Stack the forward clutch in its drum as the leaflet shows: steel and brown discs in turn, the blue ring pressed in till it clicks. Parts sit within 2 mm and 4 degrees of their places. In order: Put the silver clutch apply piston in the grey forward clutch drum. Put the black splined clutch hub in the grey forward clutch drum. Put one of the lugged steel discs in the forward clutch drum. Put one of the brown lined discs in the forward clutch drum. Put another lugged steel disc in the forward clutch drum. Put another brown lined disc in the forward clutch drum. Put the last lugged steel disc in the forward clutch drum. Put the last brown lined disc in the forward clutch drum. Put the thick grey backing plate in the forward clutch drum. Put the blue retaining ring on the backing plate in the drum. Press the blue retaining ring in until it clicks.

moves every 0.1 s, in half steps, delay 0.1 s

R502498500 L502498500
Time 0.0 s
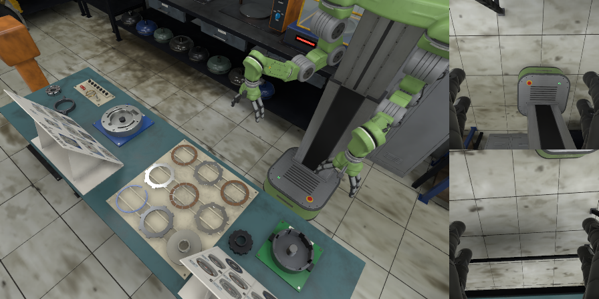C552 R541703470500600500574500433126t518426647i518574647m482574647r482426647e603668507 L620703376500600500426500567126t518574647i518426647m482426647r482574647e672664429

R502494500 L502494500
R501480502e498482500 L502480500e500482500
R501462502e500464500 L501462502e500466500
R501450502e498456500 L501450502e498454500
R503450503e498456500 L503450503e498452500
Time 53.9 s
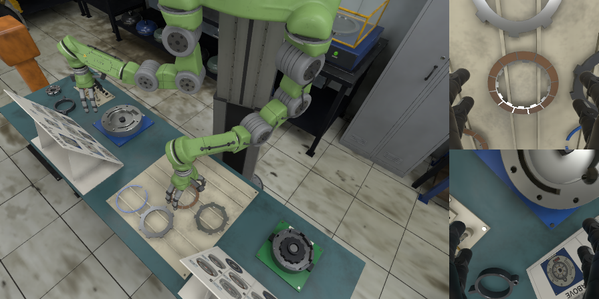C552 R363701477500600500513500401126t518426647i518574647m482574647r482426647e438656464 L479713365500600500430500428123t519570647i518431647m482430647r482569647e541668407

hold
hold
L491520512
L482540522500502500500
L483544518
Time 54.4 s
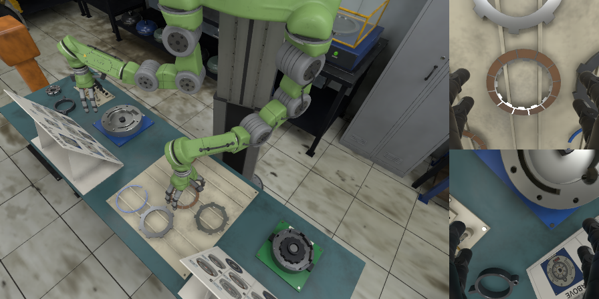C552 R363701477500600500513500401126t518426647i518574647m482574647r482426647e438656464 L478716367501600500430501428123t519570647i518431647m482430647r482569647e541669407

L491536512
L498532508
L501526502
L502516500
hold
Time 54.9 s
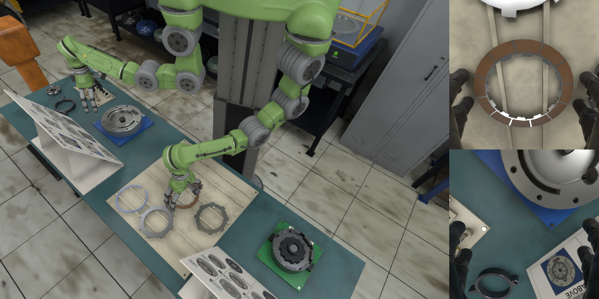C552 R363701477500600500513500401126t518426647i518574647m482574647r482426647e438656464 L475725369501600500430501429123t519570647i518431647m482430647r482569647e540673408

hold
Lt500496500i500502500m500503500r500497500
Lt500491500i500508500m500509500r500492500
Lt500494501i500502501m500502501r500498501
Lt500496501i500507502m500507502r500492502
L504502501t500493502i500512503m500512503r500487503
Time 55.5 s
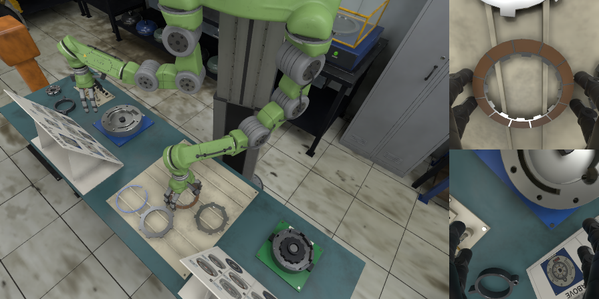C552 R363701477500600500513500401126t518426647i518574647m482574647r482426647e438656464 L475725369500600500430500429112t519563647i518435647m482436647r482565647e541674408

Lt500491501i500516502m500516502r500484502
Lm500513502r500487502
hold
Li500512501
hold
hold
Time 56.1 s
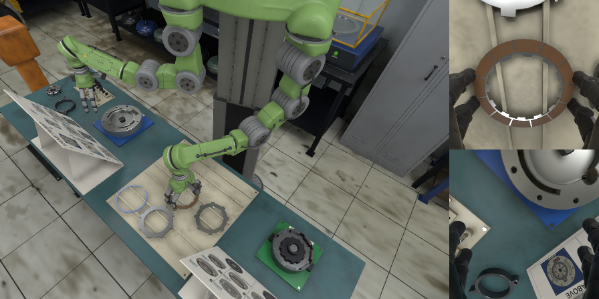C552 R364701477500600500513500401126t518426647i518574647m482574647r482426647e438656464 L475725369500600500430500429107t519561647i518438648m482439648r482561648e541674408

L511476499
L523450491
L553432472500502500500
L588432455500504500500
L610442444500504500500
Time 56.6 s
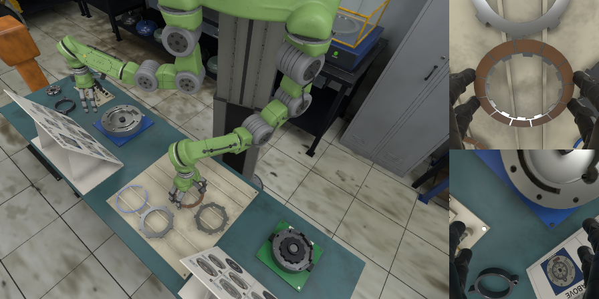C552 R363701477500600500513500401126t518426647i518574647m482574647r482426647e438656464 L483715365500600500429500430107t519561647i518439648m482439648r482561648e543671408

L619456438500504500500
L622474436499504498500
L622488434499504498500
L622496434500504498500
L625498433500504498500
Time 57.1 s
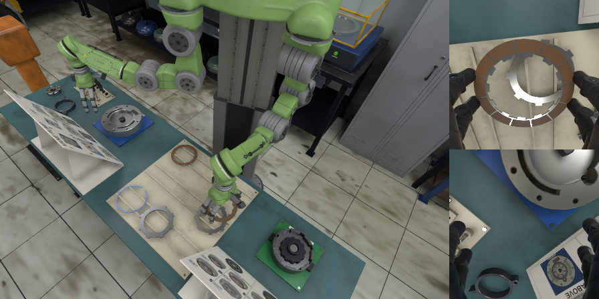C552 R364701477500600500513500401126t518426647i518574647m482574647r482426647e437656464 L514707348499600500426499432107t519561647i518439648m482439648r482561648e556666409

L624498435499504498500
L624498435499504498500
L626498435499504498500
L627498434499504498500
L625496433499504498500
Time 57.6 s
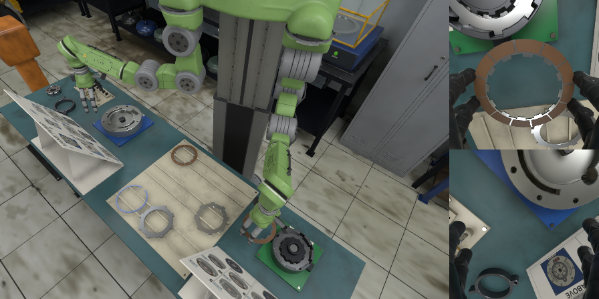C552 R364701477500600500513500401126t518426647i518574647m482574647r482426647e437656464 L547707330499600501424500435107t519561647i518439648m482439648r482561648e563663403

L619496438499504498500
L600498449499504498500
L573498465
L540498481496502499500
L514496495
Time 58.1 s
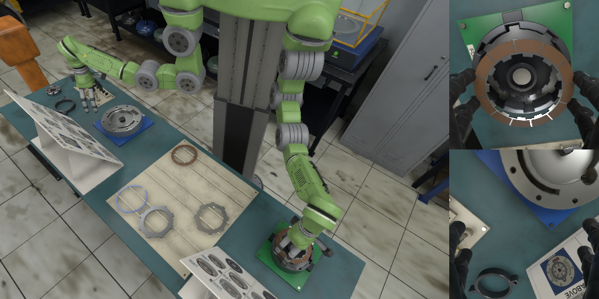C552 R364701477500600500513500401126t518426647i518574647m482574647r482426647e437656464 L572707316500600501422500437107t519561647i518439648m482439648r482561648e569659391

hold
hold
L502512500
L502526500
L503528503
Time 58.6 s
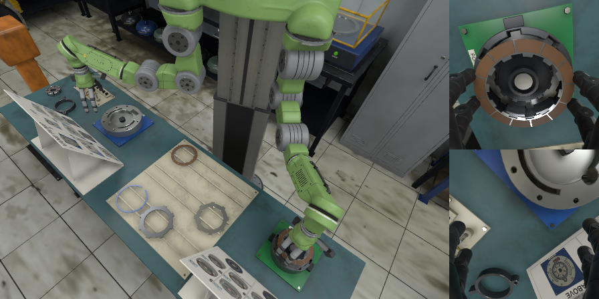C552 R363701477500600500513500401126t518426647i518574647m482574647r482426647e437656464 L572708316500600500422500438107t519561647i518439648m482439648r482561648e569660391

L503522503t500494501i500509502m500508501r500492501
L501512502t500498501i500503501m500503501r500497501
Lt500501500i500499500m500499500r500501500
Lt500501500i500499500m500499500r500501500
Lt500502500i500498500m500498500r500502500
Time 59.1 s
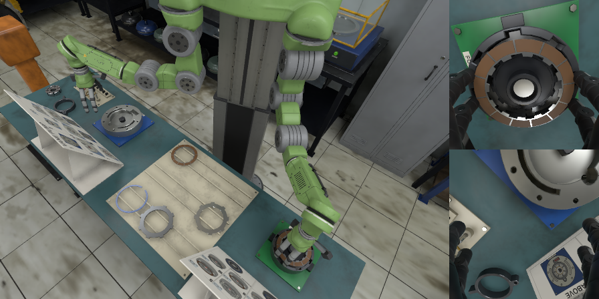C552 R364701477500600500513500401126t518426647i518574647m482574647r482426647e437656464 L572712316500600500422500438109t519563647i518437648m482438648r482563648e569662392

Lt500502500i500498500m500498500r500502500
Lt500503500i500498500m500497500r500503500
Li500499500
Lt500501500
Lm500499501
Lm500499501
hold
Lr500499500
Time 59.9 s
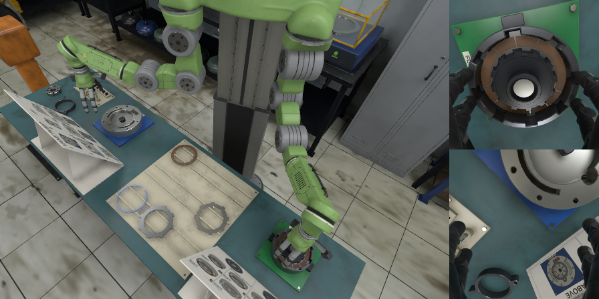C552 R364701477500600500513500401126t518426647i518574647m482574647r482426647e437656464 L572712316500600500422500438115t519566647i518435647m482434649r482566648e569663392

Lr500498500
hold
Lm500501500
hold
hold
L504502501m500500499
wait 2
L485484511500494500500t500502500i500499500m500498500r500501500
L462472521500486500500t500503500i500497500m500496500r500504500
L426476537500472500500m500496499r500504499
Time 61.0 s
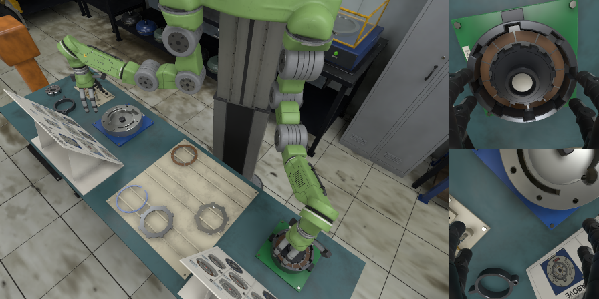C552 R364701477500600500513500401126t518426647i518574647m482574647r482426647e437656464 L570710317500600500424500435117t519567647i518434647m482433648r482565648e569662392

L394490551500458500500i500498499m500499499r500503499
L378498557500452500500i500499499e471514540
L375502559501452502500e473510532
Re500498500 L375506559501452502500e475516525
L376510557501452502500
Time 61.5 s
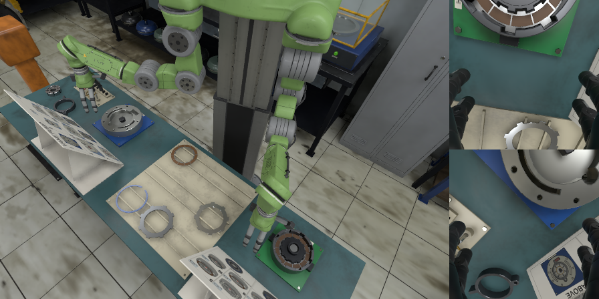C552 R363701477500600500512500401126t518426647i518574647m482574647r482426647e437656464 L540708331501600499455500411122t519569647i518431647m482431647r482569647e562665402

L380516556501454502500
L387518555501456502500
L408516544501464502500
L436512531501474502500
L469506517
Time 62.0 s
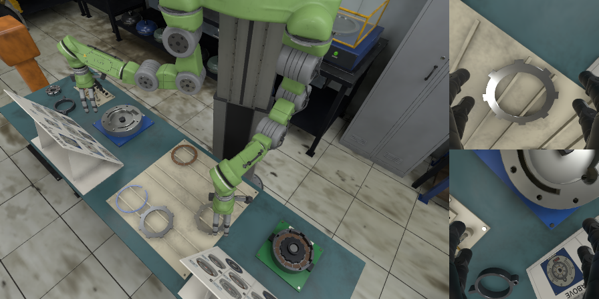C552 R363701477500600500513500401126t518426647i518574647m482574647r482426647e438656464 L511713345501600500492500400122t519569647i518431646m482431647r482569647e554670405

L492502506
L502498500500500502500
hold
L500502502
L485520502
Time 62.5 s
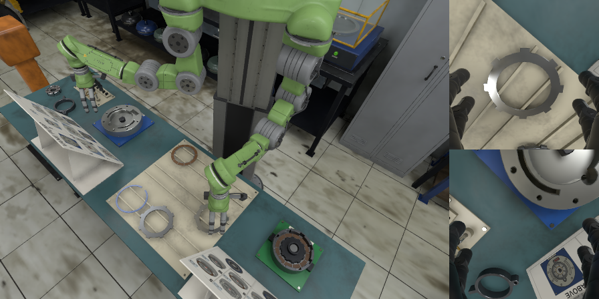C552 R364701477500600500513500401126t518426647i518574647m482574647r482426647e438656464 L508713346500600500495500400122t519569647i518431646m482431647r482569647e553671405

L473538501
L475542500
L485536500500500502500
L495532503
L501526502
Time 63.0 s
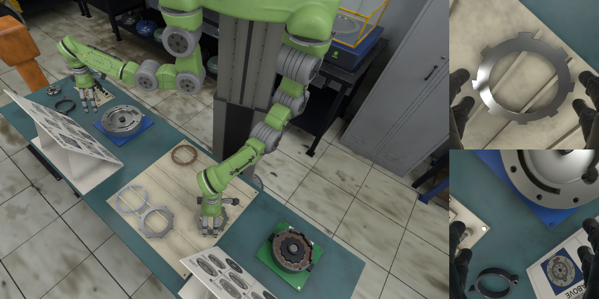C552 R363701477500600500513500401126t518426647i518574647m482574647r482426647e438656464 L503723346501600500495500400122t519569647i518431646m482431647r482569647e551675404

L503516503
hold
Lt500500499
Lt500497499i500503500m500502500r500498500
Lt500495500i500505500m500504500r500495500
L502502500t500495500i500506500
Lt500496500i500506500m500505500r500495500
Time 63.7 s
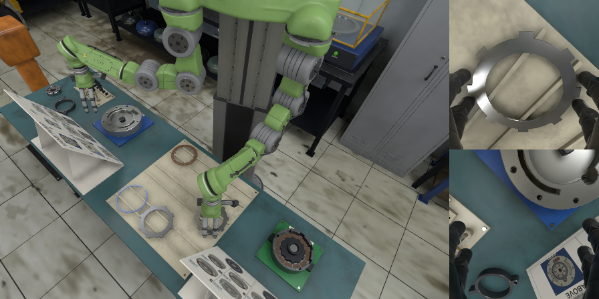C552 R363701477500600500513500401126t518426647i518574647m482574647r482426647e438656464 L503725346500600500495500400116t519566646i518434646m482432647r482567646e551677404

Li500506500m500505500r500495500
Lt500497500i500502500m500505500r500495500
Lt500500501i500504501m500502501r500497501
Lt500497501i500510502m500508502r500492502
Lt500493502i500516503m500513503r500487503
Lt500490502i500518503m500516503r500484503
hold
Li500517502r500484502
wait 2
L509478498
L522450493500504500500
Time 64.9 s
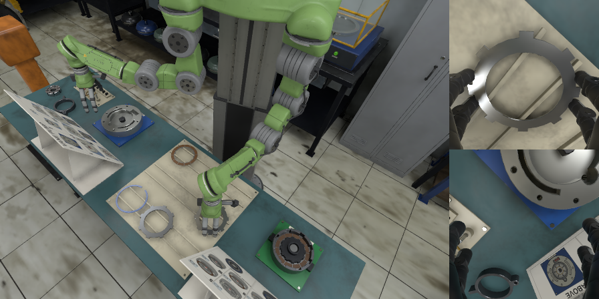C552 R363701477500600500513500401126t518426647i518574647m482574647r482426647e438656464 L503725346500600500495500400109t519563647i518438647m482438647r482563647e551677404

L553434479500514500500
L585434466498522500500
L608442458498526500500
L618454452500530498500
L621472449500532498500
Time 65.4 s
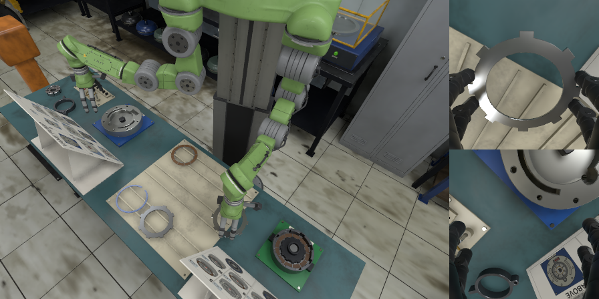C552 R364701477500600500512500401126t518426647i518574647m482574647r482426647e438656464 L522709338499600499478499402109t519563647i518438647m482438647r482563647e556670404

L623486449500532498500
L625492449500532498500
L625496449499532498500
L623498449499532498500
L618498452499530498500
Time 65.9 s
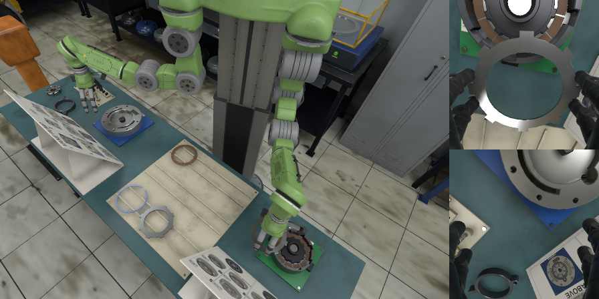C552 R363701477500600500513500401126t518426647i518574647m482574647r482426647e437656464 L554707324499600501450500413109t519563647i518438647m482438647r482563647e564664398

L596496463498524500500
L569498474498516500500
L536498487499508498500
L513498497499504498500
hold
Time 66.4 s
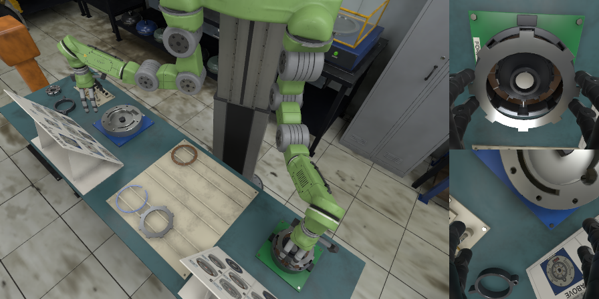C552 R364701477500600500513500401126t518426647i518574647m482574647r482426647e437656464 L572707316500600501437500422109t519563647i518438647m482438647r482563647e569660391

hold
hold
L502498500
hold
L502496500
Lm500512502
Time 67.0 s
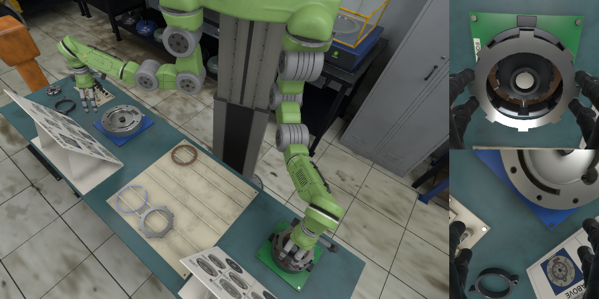C552 R364701477500600500513500401126t518426647i518574647m482574647r482426647e437656464 L572707316500600500436500423109t519563647i518438647m482438647r482563647e569660391

hold
hold
L502512500
L502526500
L502528500
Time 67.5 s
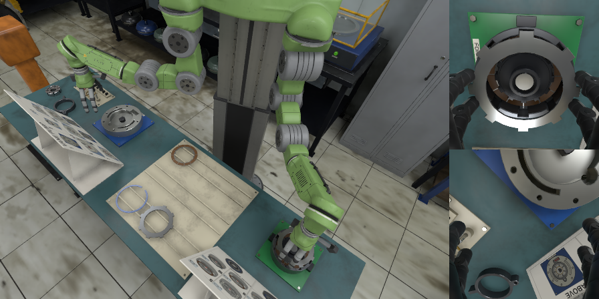C552 R364701477500600500513500401126t518426647i518574647m482574647r482426647e437656464 L572708316500600500437500423109t519563647i518438647m482438647r482563647e569661391

L501520502t499494501i500513502m500509502r500488502
L501510502t500498501i500504501m500503501r500496501
L501504502t500501500i500499500m500499500r500501500
Lt500501500i500499500m500499500r500501500
Lt500502500i500498500m500498500r500502500
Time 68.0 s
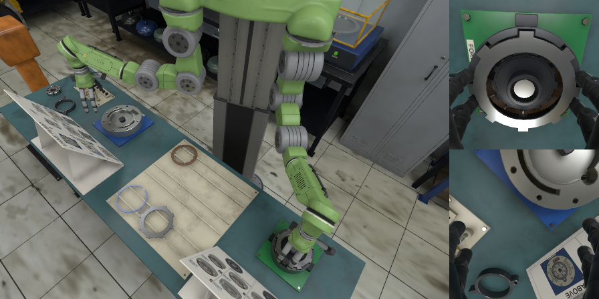C552 R364701477500600500513500401126t518426647i518574647m482574647r482426647e437656464 L572712316500600500437500423112t519565647i518436646m482436647r482564647e569663392

Lt500502500i500498500m500498500r500502500
Lt500503500i500496500m500497500r500503500
Lm500497500r500503500
hold
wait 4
L488484513t500501499i500499500m500499499r500501500
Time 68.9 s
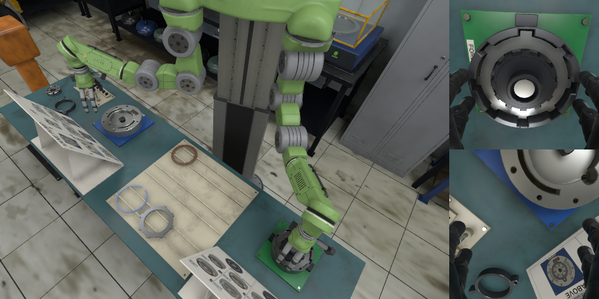C552 R364701477500600500513500401126t518426647i518574647m482574647r482426647e437656464 L572712316500600500437500423121t519568647i518432646m482432647r482569647e569663392

L470470527500498500500
L441476553500496500500
L415492575500494500500m500499500
L403498589500494500500
L400498590501494502500
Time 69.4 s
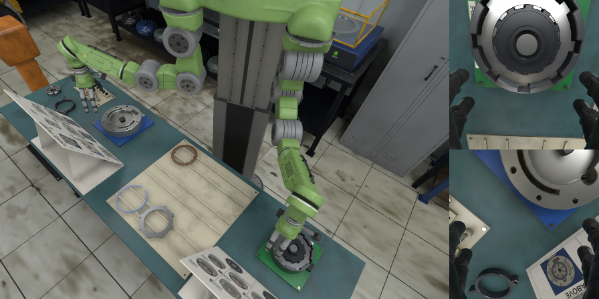C552 R364701477500600500513500401126t518426647i518574647m482574647r482426647e438656464 L560708326501600499439500421123t519569646i518431646m482431646r482570646e566664401

L402500590501494502500
L406502593504494501500
L409502596504492501500
L413500597501492502500
L412500601501494502500
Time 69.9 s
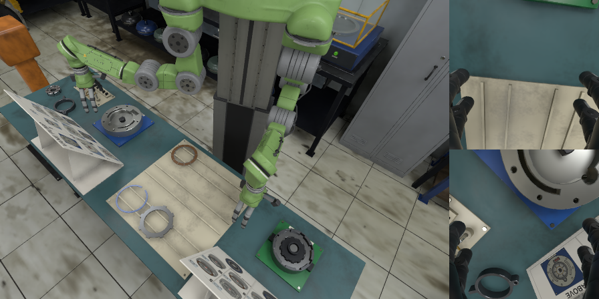C552 R363701477500600500513500401126t518426647i518574647m482574647r482426647e438656464 L534708351501600499444500417123t519569646i518431646m482430646r482570646e565667418

L412502601503494503500e512498524
L412502599503494503500e507494512
L412500601502494500500e500498502
L412502601502494500500e491502496
L410504601503494503500e480498491
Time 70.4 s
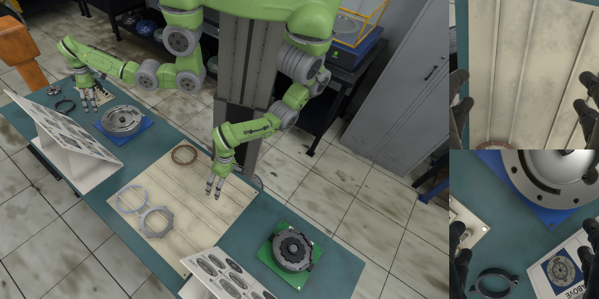C552 R364701477500600500513500401126t518426647i518574647m482574647r482426647e438656464 L510708378501600499449499414123t519569646i518431646m482430646r482570646e568667424

L411508599503492503500e470502490
L412510599501492502500
L415514598501494502500
L418518593503494503500
L435516574
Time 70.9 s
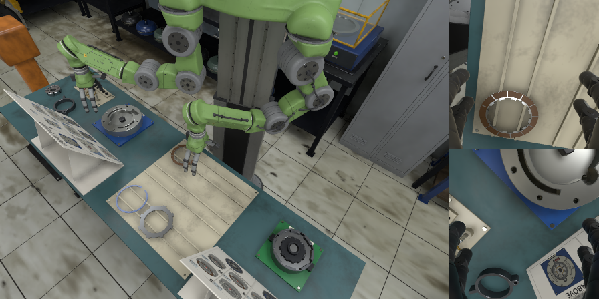C552 R363701477500600500513500401126t518426647i518574647m482574647r482426647e438656464 L486710405501600499454499411123t519569646i518431646m482430646r482570646e558669422

L455510553501496502500
L478504527501498502500
hold
L502500500
hold
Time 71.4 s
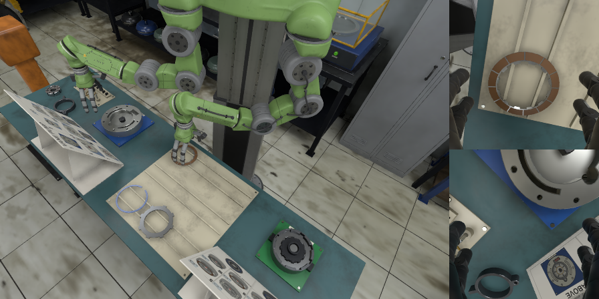C552 R363701477500600500513500401126t518426647i518574647m482574647r482426647e438656464 L475713417501600499456500410123t519569646i518431646m482430646r482570646e549671423

L500502502
L488520507
L476538512
L478542513
L485538509
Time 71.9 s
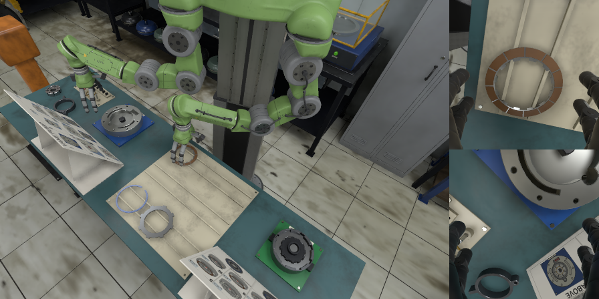C552 R364701477500600500513500401126t518426647i518574647m482574647r482426647e438656464 L473717418501600500456500410123t519569646i518431646m482430646r482570646e547673423

L495532503
L502526500
L504516501
hold
hold
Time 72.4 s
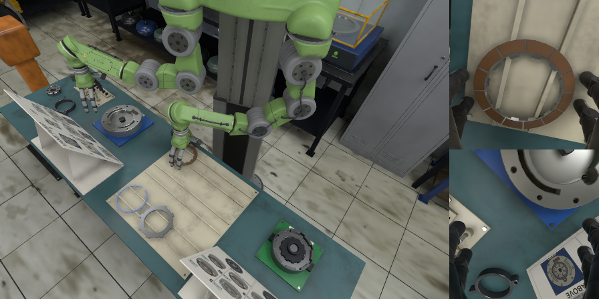C552 R364701477500600500513500401126t518426647i518574647m482574647r482426647e438656464 L471725419500600500456500410123t519569646i518431646m482430646r482570646e546676423

L502500500t500496500i500504500m500503500r500497500
Lt500491500i500509500m500509500r500491500
L502502500t500496501i500503501m500503501r500497501
Lt500496501i500507502m500508502r500492502
Lt500493502i500513503m500513503r500487503
Lt500491501i500516502m500516502r500484502
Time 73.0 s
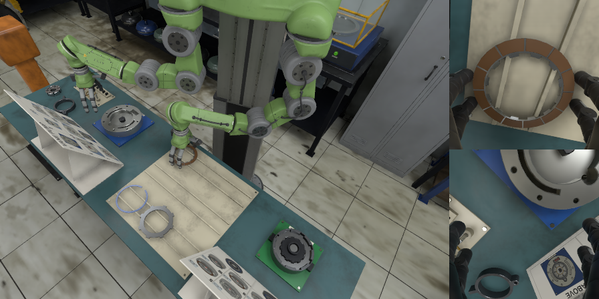C552 R364701477500600500513500401126t518426647i518574647m482574647r482426647e438656464 L470725419500600500456500410112t519563647i518436647m482435647r482565647e546676423

Lt500491501
Lr500488502
Lm500512502
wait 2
L507480496
L516454486
L539436461500502500500
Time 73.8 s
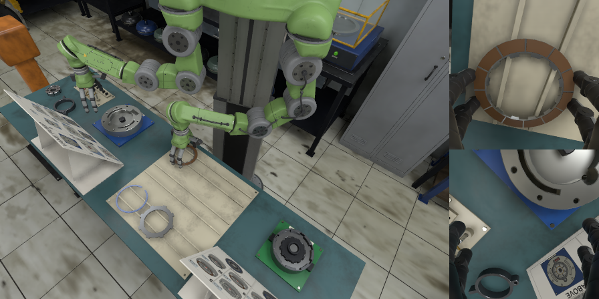C552 R363701477500600500513500401126t518426647i518574647m482574647r482426647e438656464 L471724419500600500456500410107t519561647i518439647m482439648r482561648e546676423

L565434434500504500500
L579444417500506500500
L587456413499506498500
L588472409499506498500
L589484405499506498500
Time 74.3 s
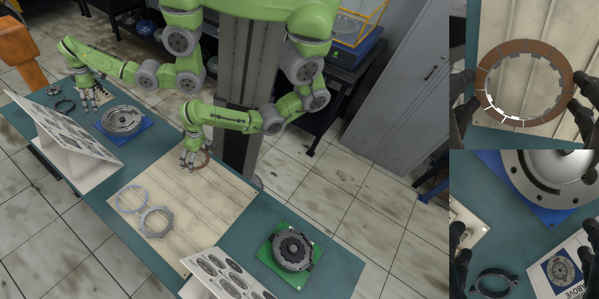C552 R364701477500600500513500401126t518426647i518574647m482574647r482426647e438656464 L487708402499600501453500412107t519562647i518439647m482439648r482561648e558669422

L591494404499506498500
L590498406499506498500
L591498404499506498500
L593500404497506497500
L593500404496506499500
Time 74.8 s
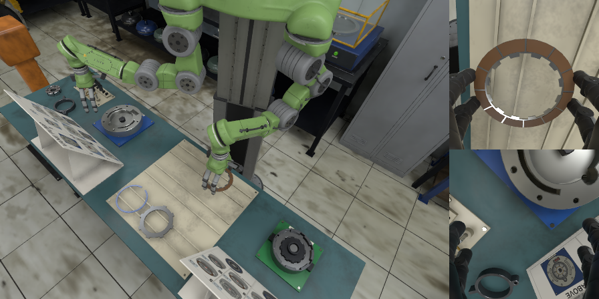C552 R363701477500600500513500401126t518426647i518574647m482574647r482426647e438656464 L510706376499600501448501415107t519562647i518439647m482439648r482561648e567665424

L593500404498506500500
L593498402499506498500
Re500498500 L593498404497508497500e488500460
L595498405e492504450
L596498407498506500500e496496443
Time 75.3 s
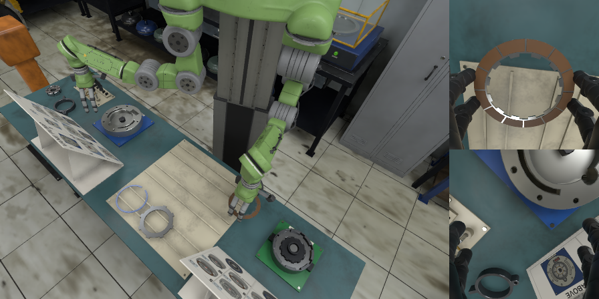C552 R363701477500600500512500401126t518426647i518574647m482574647r482426647e438655464 L534707350499600501443500418107t519562647i518439647m482439648r482561648e565663418

L600498410498508500500e501490438
L603498413497506497500e508486436
Re498506500 L602498417497506497500e515482434
L599498422496506499500
L580498440498504500500
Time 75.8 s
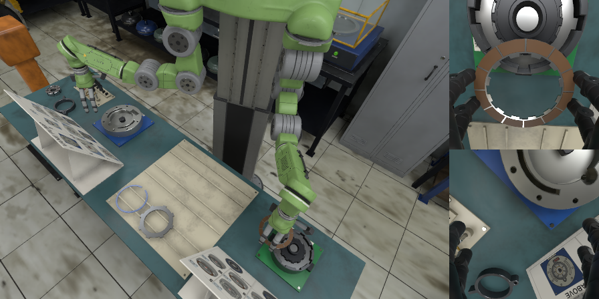C552 R363701477500600500513500401126t518426647i518574647m482574647r482426647e437656464 L560707326500600501438500422107t519562647i518439647m482439648r482561648e566660400

L556496459
L530496481496502499500
L512498495
hold
L501498502
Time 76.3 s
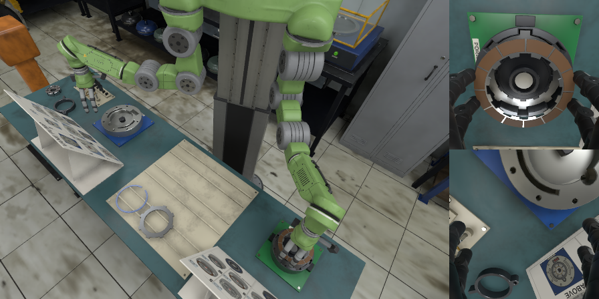C552 R364701477500600500513500401126t518426647i518574647m482574647r482426647e437656464 L572707316499600500436500423107t519562647i518439647m482439648r482561648e569658392

L501502502
L502512500
L502524500500502500500
L504526501
L501520502500500500500t499493501i500510501m500508501r500492501
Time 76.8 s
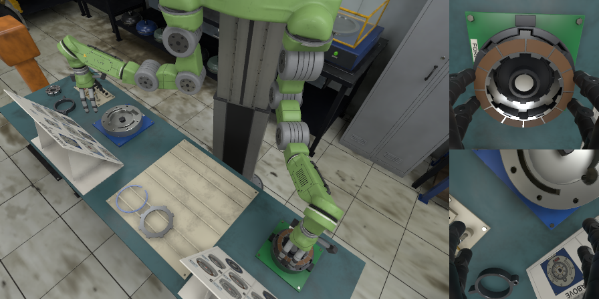C552 R364701477500600500513500401126t518426647i518574647m482574647r482426647e437656464 L572709316500600500436500424107t519562647i518439647m482439648r482561648e569659392

L501510502t500498501i500503501m500503501r500497501
L501502502t500501500i500499500m500499500r500501500
Lt500501500i500499500m500499500r500501500
Lt500502500i500498500m500498500r500502500
L502500500t500502500i500498500m500498500r500502500
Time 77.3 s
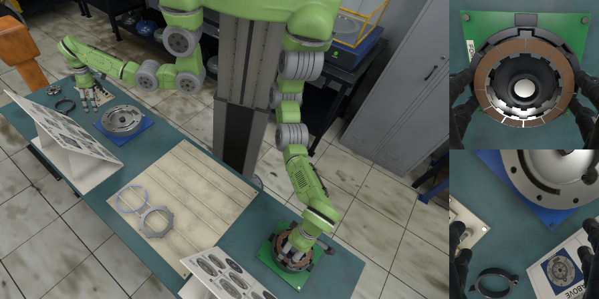C552 R364701477500600500513500401126t518426647i518574647m482574647r482426647e437656464 L572712316500600500436500424110t519563647i518437647m482437648r482563648e569661392

Lt500503500i500497500m500497500r500503500
Li500499500r500501500
Lr500499500
hold
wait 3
L488484507t500502500i500498500m500498500r500502500
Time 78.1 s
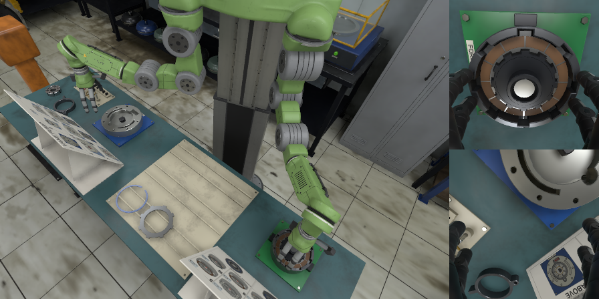C552 R364701477500600500513500401126t518426647i518574647m482574647r482426647e437656464 L572712316500600500436500424116t519567647i518434647m482434648r482564648e569661392

L467470514500498500500t500503500i500497500m500497500r500504500
L433476526500494500500
L401492539500490500500m500499499r500503499
L385498545500488500500t499500500i500499500
L383498546502488500500m500499499
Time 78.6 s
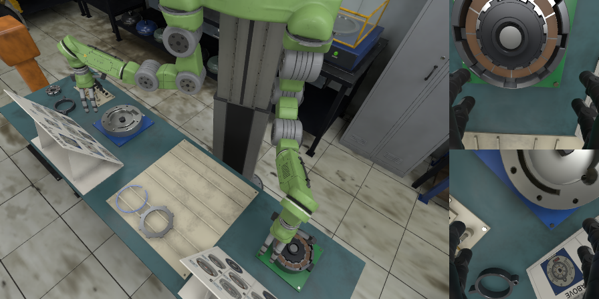C552 R364701477500600500513500401126t518426647i518574647m482574647r482426647e437656464 L555708322501600499440500420122t519570647i518431647m482432647r482568647e565661397

L383498546501490502500
L385500545501490502500
L384500542501488502500
L382498542501488502500
L381498536500490502500
